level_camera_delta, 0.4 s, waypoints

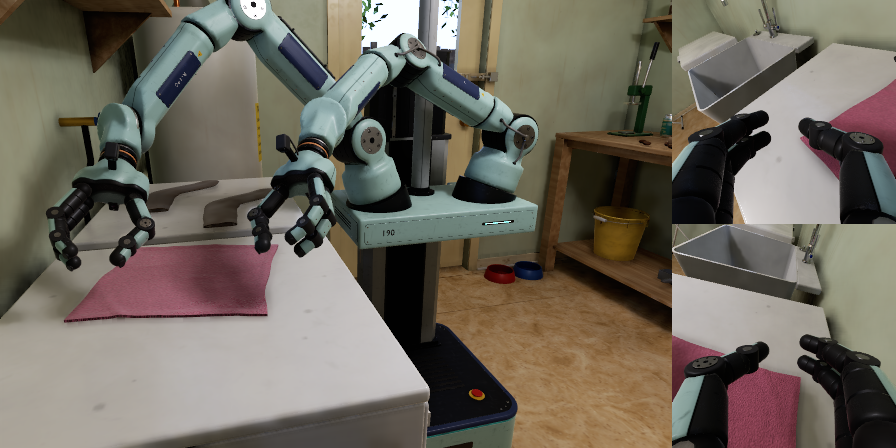R -357 241 610, 12 56 -82, -95 -17 -26, 38, tips 0 -31 177, 15 30 178, -15 30 178. L -85 232 636, -22 53 -82, -90 21 38, 37, tips 0 31 177, 15 -29 178, -15 -29 178. Camera 346, 0 31 95, 100 1 0

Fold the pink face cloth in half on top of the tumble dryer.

R492533491502502505500t500501499i500500500m500500500 L443538481505488498500t500500500i500500500m500500500
